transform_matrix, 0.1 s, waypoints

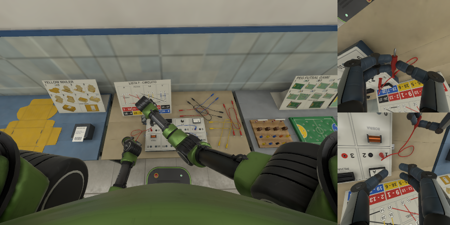R 466 144 161, -6 33 -94, -15 93 34, 23, tips 0 -21 145, 12 19 146, -12 20 147. L 343 244 70, 26 -7 -96, 50 86 8, 6, tips 0 12 128, 12 -12 130, -12 -11 130. Base. Head 0 62. Camera 95 0 1004, 47 0 -88, 0 -100 0
right matrix: -0.987 -0.151 -0.058 0.466 -0.162 0.930 0.330 0.144 0.005 0.335 -0.942 0.161; gripper: 0.023; thumb: 0.000 -0.021 0.145; index: 0.012 0.019 0.146; middle: -0.012 0.020 0.147
left matrix: -0.827 0.497 0.261 0.343 0.499 0.864 -0.065 0.244 -0.258 0.076 -0.963 0.070; gripper: 0.006; thumb: 0.000 0.012 0.128; index: 0.012 -0.012 0.130; middle: -0.012 -0.011 0.130
base: 0.000 0.000 0.000
head: 0.000 1.082

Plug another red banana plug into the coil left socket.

right matrix: -0.894 -0.337 -0.297 0.456 -0.417 0.867 0.273 0.179 0.165 0.368 -0.915 0.190; index: 0.012 0.020 0.146
left matrix: -0.735 0.391 0.555 0.375 0.345 0.919 -0.191 0.219 -0.584 0.051 -0.810 0.100; gripper: 0.001; thumb: 0.000 0.007 0.126; index: 0.012 -0.008 0.128; middle: -0.012 -0.006 0.128
